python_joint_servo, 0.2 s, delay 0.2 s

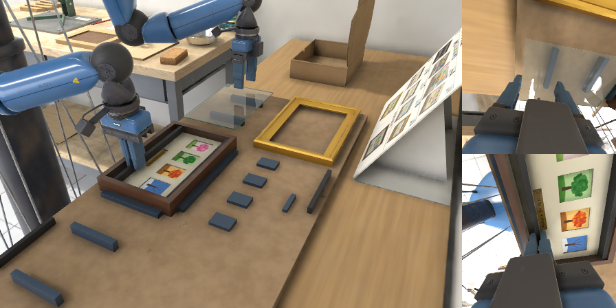R joints -26 -3 109 3 -104 -63, 378 -54 51, 0 6 -100, 100 0 0, 8. L joints 29 7 102 4 -111 -28, 421 390 78, 0 -8 -100, 0 -100 8, 69. Torso joints 784. Base. Camera 886 -563 515, -40 74 -55, 88 47 -2
right.servo_j([-0.462, -0.059, 1.901, 0.058, -1.810, -1.094])
right.gripper.move(0.008)
left.servo_j([0.511, 0.116, 1.788, 0.072, -1.940, -0.490])
left.gripper.move(0.069)
torso.move(0.784)
base.move(0.000, 0.000, 0.000)

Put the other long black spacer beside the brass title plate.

right.servo_j([-0.465, -0.057, 1.898, 0.055, -1.810, -1.091])
right.gripper.move(0.014)
